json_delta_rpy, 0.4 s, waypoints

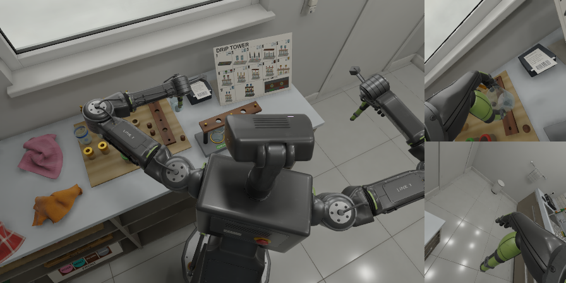R 489 -372 1135, -1 0 -100, 58 -82 -1, 96, tips 15 -12 123, 21 106 124, 4 106 125, -13 107 122, -28 104 102. L 465 379 1016, 1 1 -100, -72 -70 -1, 50, tips 15 -11 124, 24 -77 125, 7 -76 125, -10 -43 56, -22 -41 51. Base. Camera -262 68 1941, 51 10 -85, 23 -97 3

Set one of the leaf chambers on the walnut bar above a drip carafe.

{"right": {"position": {"x": 0.2, "y": -0.4, "z": -0.2}}, "left": {"position": {"x": 20.9, "y": -117.0, "z": 37.6}, "rotation": {"roll": 0.0, "pitch": 0.2, "yaw": -5.9}, "grip": 0.37, "thumb": {"thumb_x": 2.5, "thumb_y": -23.4, "thumb_z": -4.0}, "index": {"index_x": -1.7, "index_y": 12.1, "index_z": -1.9}, "middle": {"middle_x": -0.3, "middle_y": 11.4, "middle_z": -2.9}, "ring": {"ring_x": -0.3, "ring_y": 0.6, "ring_z": 0.2}, "little": {"little_x": 0.4, "little_y": 0.0, "little_z": 0.0}}, "base": {"forward": 0.0, "left": -0.2, "turn_left": 0.0}}
